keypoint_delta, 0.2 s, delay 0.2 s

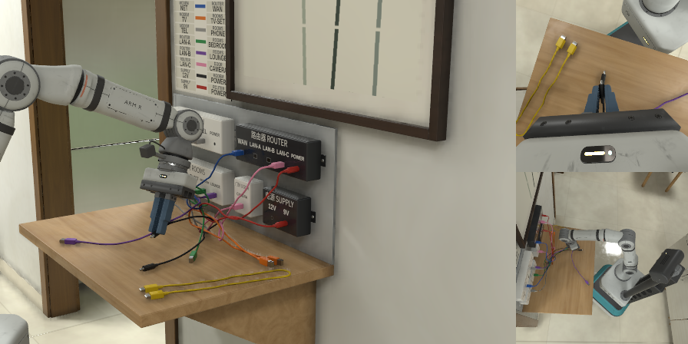R -210 480 1515, -22 90 -37, -85 1 52, 10. Base. Camera 564, 0 23 97, 100 0 0

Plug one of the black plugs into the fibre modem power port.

R473443518512498498525498479 B500500500
